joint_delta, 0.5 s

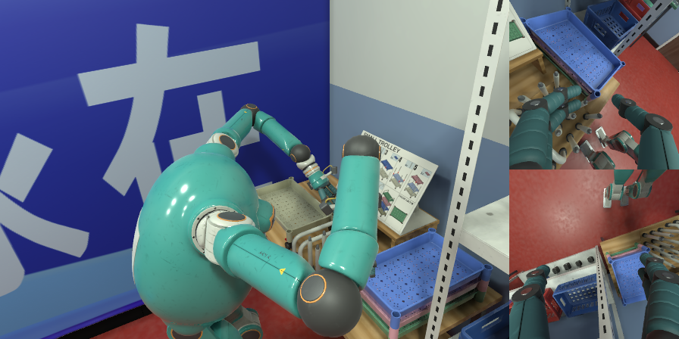R joints 94 91 -39 125 119 -108 -25, 342 -277 1100, 0 0 -100, 0 100 0, 126, tips 0 -75 146, 12 74 147, -12 74 147. L joints 69 87 -66 133 -112 30 -46, 440 149 899, 40 -59 -70, -55 -77 33, 44, tips 0 35 146, 12 -27 147, -12 -27 147. Torso joints 442. Base. Camera 87 -877 1660, 7 88 -48, 99 -13 -10

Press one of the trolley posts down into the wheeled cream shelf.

R500499500500500499501500 L330544397453313153326486t500492500i500502500m500502500 B500500500
